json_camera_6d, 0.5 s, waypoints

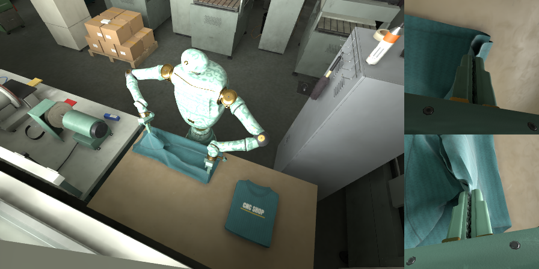R -385 -24 1392, 19 90 40, -34 44 -83, 2. L 45 257 1301, -16 84 52, -33 45 -83, 2. Base. Camera 1283, 2 -58 -81
{"right": {"position": [-0.385, -0.024, 1.392], "rotation": [0.920, -0.016, -0.392, -0.345, 0.443, -0.828], "gripper": 0.002}, "left": {"position": [0.045, 0.257, 1.301], "rotation": [0.931, 0.301, -0.208, -0.331, 0.448, -0.831], "gripper": 0.002}, "base": [0.000, 0.000, 0.000]}

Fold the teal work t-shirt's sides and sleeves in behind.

{"right": {"position": [-0.383, -0.025, 1.400], "rotation": [0.925, -0.014, -0.380, -0.336, 0.435, -0.835], "gripper": 0.001}, "left": {"position": [0.046, 0.257, 1.305], "rotation": [0.931, 0.298, -0.212, -0.330, 0.431, -0.840], "gripper": 0.000}, "base": [0.000, 0.000, 0.000]}
